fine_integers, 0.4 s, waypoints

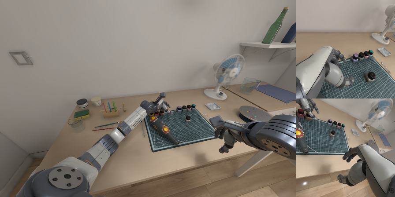R 450 -66 192, 2 2 -100, 98 18 2, 46, tips 15 16 125, 24 77 126, 6 77 126, -10 40 66, -21 39 59. L 637 205 100, 45 -64 -62, -82 -57 0, 34, tips 15 -13 124, 15 -81 125, 6 -44 74, -10 -40 66, -22 -39 60. Camera 114 48 543, 70 45 -56, 54 -84 0
45016,-6594,19218,20060,24167,408,4635,1497,1593,12450,2354,7707,12556,629,7750,12566,-1030,4023,6563,-2131,3939,5939,63692,20531,9989,22345,-11628,10728,3378,1476,-1332,12429,1471,-8052,12528,649,-4368,7402,-1009,-4038,6609,-2156,-3916,5970

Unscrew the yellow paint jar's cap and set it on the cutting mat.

45014,-6593,19228,20057,24159,401,4678,1548,1640,12417,2336,7708,12565,633,7699,12579,-1036,4013,6562,-2177,3952,5881,57467,34443,9162,23694,-9743,11373,3380,1461,-1251,12487,1458,-8094,12530,650,-4369,7413,-1012,-4043,6625,-2098,-3922,5886
